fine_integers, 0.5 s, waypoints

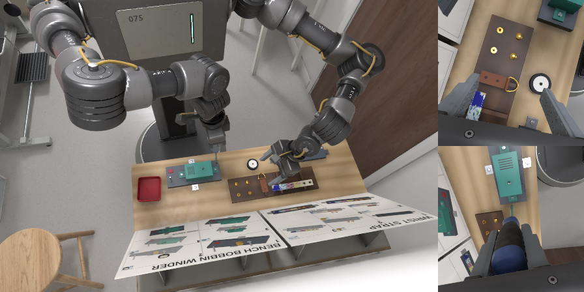R 381 91 223, 8 7 -99, -100 1 -7, 29. L 462 266 95, 1 -42 -91, -100 -2 0, 82. Base. Camera 753 -26 1002, -41 15 -90, 24 97 5
38089,9102,22332,-21457,21522,-59,2891,46174,26593,9511,20014,-19592,4448,8237,0,0,0

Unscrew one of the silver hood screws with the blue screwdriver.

39002,10029,19093,-19376,24749,44,146,46190,26558,9497,20007,-19592,4445,8237,0,0,1
